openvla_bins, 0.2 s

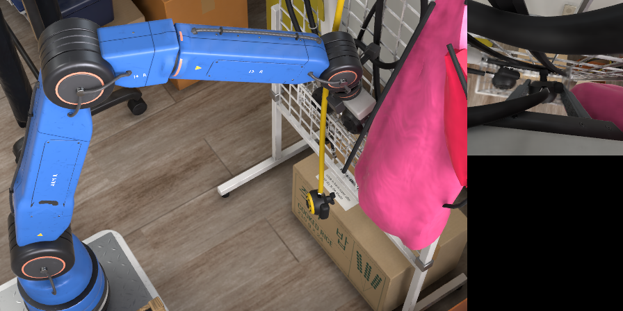R 278 -74 1718, 30 39 87, 55 68 -49, 76. Camera 2130, -5 -57 -82

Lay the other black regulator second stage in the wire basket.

129 139 143 127 127 130 135
